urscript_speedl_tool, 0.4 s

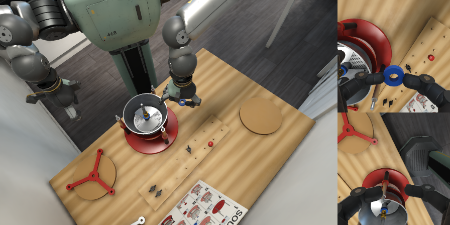R -361 590 308, 0 100 1, -38 -1 92, 29, tips 0 -24 129, 23 99 133, 0 22 131, -23 100 132. L 4 648 346, -2 100 0, 94 2 -35, 23, tips 0 21 128, 23 -78 145, 0 -20 130, -23 -78 145. Base. Camera 873, -6 90 43, 100 7 0

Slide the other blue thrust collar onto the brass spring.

speedl(in_tool([0.001, 0.000, 0.000, 0.00, 0.00, 0.00]), a=5) # right
rq_move(197) # right
set_thumb([0.000, 0.000, 0.000]) # right
set_index([0.000, 0.000, 0.000]) # right
set_middle([0.000, 0.000, 0.000]) # right
set_ring([0.000, 0.000, 0.000]) # right
speedl(in_tool([-0.085, -0.185, -0.088, 0.02, 0.00, 0.07]), a=5) # left
rq_move(237) # left
set_thumb([0.000, 0.000, 0.000]) # left
set_index([0.000, 0.000, 0.000]) # left
set_middle([0.000, 0.000, 0.000]) # left
set_ring([0.000, 0.000, 0.000]) # left
set_base([0.000, 0.000, 0.000])
